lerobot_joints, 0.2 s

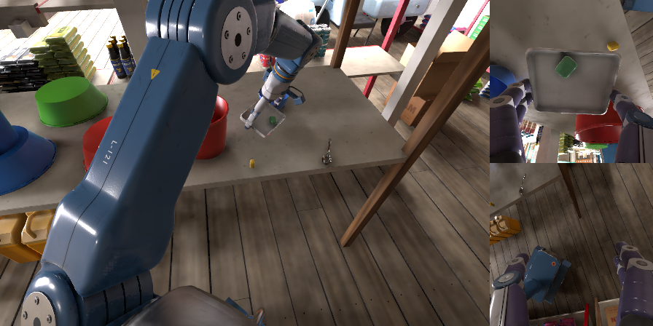R joints 171 36 86 -12 -70 56, 542 -363 1020, 27 36 -89, 47 -86 -21, 126, tips 0 -75 146, 12 74 147, -12 74 147. L joints 134 5 68 -28 -66 9, 640 357 857, -2 38 -93, -100 -2 1, 115, tips 0 67 146, 12 -66 147, -12 -65 147. Torso joints 528. Camera 139 47 1289, 53 40 -74, 59 -81 -1
{"right_j1.pos": 171.2, "right_j2.pos": 36.3, "right_j3.pos": 85.6, "right_j4.pos": -12.5, "right_j5.pos": -69.8, "right_j6.pos": 55.5, "right_grip.pos": 100, "right_thumb_x.pos": 0.0, "right_thumb_y.pos": -74.9, "right_thumb_z.pos": 145.6, "right_index_x.pos": 11.5, "right_index_y.pos": 73.6, "right_index_z.pos": 146.7, "right_middle_x.pos": -11.5, "right_middle_y.pos": 73.6, "right_middle_z.pos": 146.7, "left_j1.pos": 133.9, "left_j2.pos": 5.4, "left_j3.pos": 68.4, "left_j4.pos": -28.3, "left_j5.pos": -66.3, "left_j6.pos": 9.1, "left_grip.pos": 91, "left_thumb_x.pos": 0.0, "left_thumb_y.pos": 66.7, "left_thumb_z.pos": 146.1, "left_index_x.pos": 11.5, "left_index_y.pos": -65.6, "left_index_z.pos": 147.4, "left_middle_x.pos": -11.5, "left_middle_y.pos": -65.3, "left_middle_z.pos": 147.3, "t1.pos": 528.4}

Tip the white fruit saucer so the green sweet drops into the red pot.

{"right_j1.pos": 171.2, "right_j2.pos": 36.4, "right_j3.pos": 85.6, "right_j4.pos": -12.5, "right_j5.pos": -69.8, "right_j6.pos": 55.6, "right_grip.pos": 100, "right_thumb_x.pos": 0.0, "right_thumb_y.pos": -74.9, "right_thumb_z.pos": 145.6, "right_index_x.pos": 11.5, "right_index_y.pos": 73.6, "right_index_z.pos": 146.8, "right_middle_x.pos": -11.5, "right_middle_y.pos": 73.6, "right_middle_z.pos": 146.8, "left_j1.pos": 134.5, "left_j2.pos": 4.7, "left_j3.pos": 68.3, "left_j4.pos": -30.2, "left_j5.pos": -67.5, "left_j6.pos": 10.0, "left_grip.pos": 80, "left_thumb_x.pos": 0.0, "left_thumb_y.pos": 53.4, "left_thumb_z.pos": 148.4, "left_index_x.pos": 11.5, "left_index_y.pos": -57.6, "left_index_z.pos": 149.4, "left_middle_x.pos": -11.5, "left_middle_y.pos": -52.9, "left_middle_z.pos": 149.5, "t1.pos": 528.4}
